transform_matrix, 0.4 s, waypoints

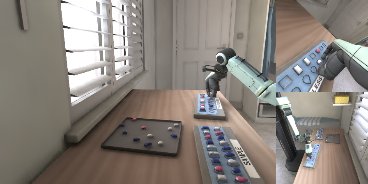R 494 -340 40, 0 0 -100, 28 -96 0, 6, tips 22 38 129, 24 74 131, 8 52 89, -13 48 79. Base. Camera 534 831 333, 31 -93 -22, -95 -31 -3
matrix: 0.960 0.279 0.001 0.494 0.279 -0.960 0.003 -0.340 0.002 -0.003 -1.000 0.040; gripper: 0.006; thumb: 0.022 0.038 0.129; index: 0.024 0.074 0.131; middle: 0.008 0.052 0.089; ring: -0.013 0.048 0.079
base: 0.000 0.000 0.000

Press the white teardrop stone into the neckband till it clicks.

matrix: 0.877 0.480 -0.002 0.501 0.480 -0.877 0.000 -0.352 -0.002 -0.001 -1.000 0.033; ring: -0.013 0.048 0.080
